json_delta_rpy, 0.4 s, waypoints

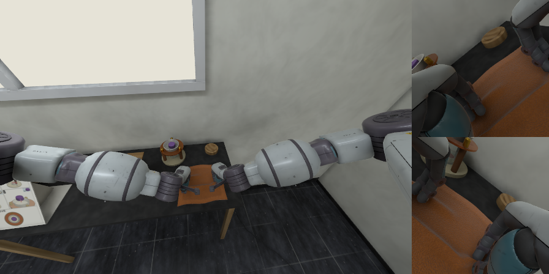R 541 -103 21, 2 1 -100, 98 20 3, 0, tips 22 52 151, 29 72 154, 5 70 153. L 534 65 27, 5 0 -100, -99 13 -5, 44, tips 22 -26 153, 30 -90 155, 6 -90 154. Base. Head -5 42. Camera 159 -7 693, 74 -6 -67, -9 -100 0

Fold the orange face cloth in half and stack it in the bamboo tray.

{"right": {"position": {"x": 0.2, "y": -1.2, "z": -3.6}, "rotation": {"roll": -0.2, "pitch": 0.2, "yaw": -0.1}, "thumb": {"thumb_x": 1.5, "thumb_y": 17.8, "thumb_z": -7.0}, "index": {"index_x": 0.1, "index_y": -15.0, "index_z": -5.7}, "middle": {"middle_x": 0.3, "middle_y": -3.6, "middle_z": -1.4}}, "left": {"position": {"x": 0.5, "y": 0.1, "z": -5.5}, "rotation": {"roll": 0.1, "pitch": 0.1, "yaw": 0.0}, "thumb": {"thumb_x": 0.1, "thumb_y": -0.4, "thumb_z": 0.3}, "index": {"index_x": -0.1, "index_y": 0.1, "index_z": -0.1}, "middle": {"middle_x": 0.0, "middle_y": 0.6, "middle_z": 0.3}}, "base": {"forward": 0.1, "left": 0.2, "turn_left": 0.0}}
